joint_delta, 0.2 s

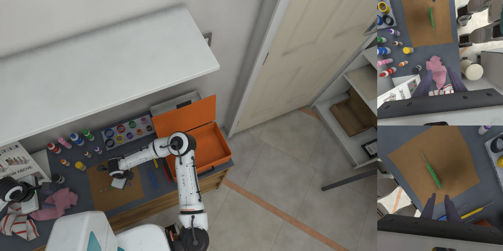R joints 102 18 -118 104 96 -64 30, 403 -54 61, 0 0 -100, 78 -62 0, 28. L joints 112 57 -101 114 104 -92 -34, 407 253 218, 0 0 -100, -100 0 0, 50. Torso joints 352. Base. Camera 63 -234 1281, 38 -15 -91, -38 -93 -1

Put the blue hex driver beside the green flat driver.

R508534488530490506580500 L500500500500499500500500 B500500500
